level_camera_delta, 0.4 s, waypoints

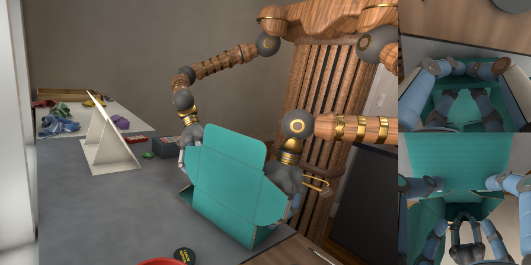R 77 362 727, 43 79 -44, 90 -43 9, 94, tips 0 -57 179, 57 0 179, 0 57 179, -57 0 179. L 248 403 546, -8 99 -8, 2 -7 -100, 9, tips 0 15 177, 13 2 176, -2 -14 176, -14 -2 177. Base. Camera 1323, 3 29 96, 99 -11 0

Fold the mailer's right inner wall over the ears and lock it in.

R437494560497499497499t500500500i499500500m500500500r500500500 L500500501500500500491t497477484i472479478m513532475r534519472 B500500500
